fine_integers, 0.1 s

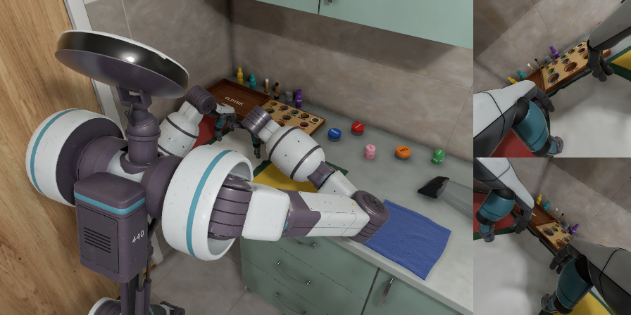R 650 -49 55, 4 2 -100, 99 10 4, 60, tips 21 18 153, 30 98 154, 6 98 155. L 685 129 54, 1 5 -100, -99 14 -1, 60, tips 22 -18 153, 30 -98 155, 5 -98 155. Base. Camera -394 -490 1004, 66 35 -66, 43 -90 -5
64989,-4948,5499,20987,23215,645,5953,2131,1797,15324,3006,9776,15448,577,9805,15474,68545,12936,5441,-20305,23375,452,5987,2157,-1785,15306,2982,-9821,15454,541,-9802,15481,0,0,0

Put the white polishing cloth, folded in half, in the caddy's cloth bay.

64848,-4926,4699,20988,23215,645,5973,2141,1768,15324,3001,9829,15450,582,9844,15468,68475,12864,4640,-20313,23380,317,5986,2183,-1730,15306,2977,-9845,15456,546,-9810,15477,2,5,0
